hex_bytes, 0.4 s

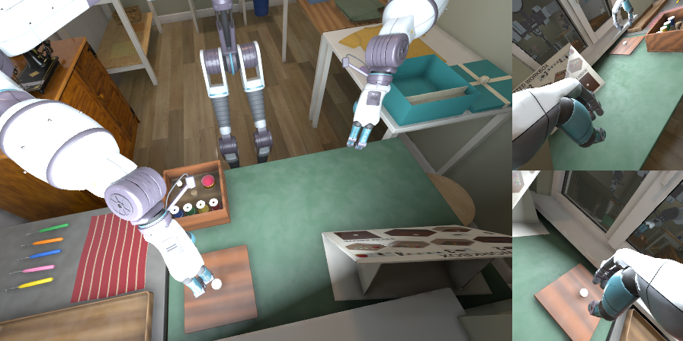R -184 602 125, 1 100 1, 47 0 -88, 39, tips 21 28 153, 34 88 155, 9 88 155. L 283 581 513, 1 100 0, 24 0 97, 28, tips 21 -34 153, 34 -82 155, 9 -82 155. Base. Camera 745, -6 83 56, 100 7 0

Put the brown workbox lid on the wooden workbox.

7E6963AA87FE80685E9CF7FF7DB800800821800800821800800800800800800800C3F800800800800800800800800800800800800
